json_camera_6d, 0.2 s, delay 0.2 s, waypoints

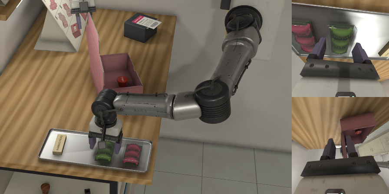R -243 -287 1929, 10 97 20, 96 -14 22, 32. L -132 159 1583, -5 80 60, -97 -18 15, 75. Base. Camera 1123, 5 -79 -60
{"right": {"position": [-0.243, -0.287, 1.929], "rotation": [-0.245, -0.175, 0.954, 0.965, -0.143, 0.222], "gripper": 0.032}, "left": {"position": [-0.132, 0.159, 1.583], "rotation": [-0.224, 0.580, -0.783, -0.973, -0.178, 0.146], "gripper": 0.075}, "base": [0.000, 0.000, 0.000]}

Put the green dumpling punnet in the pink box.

{"right": {"position": [-0.244, -0.287, 1.928], "rotation": [-0.245, -0.175, 0.954, 0.965, -0.143, 0.222], "gripper": 0.032}, "left": {"position": [-0.131, 0.160, 1.583], "rotation": [-0.216, 0.582, -0.784, -0.975, -0.174, 0.139], "gripper": 0.053}, "base": [0.000, 0.000, -0.001]}
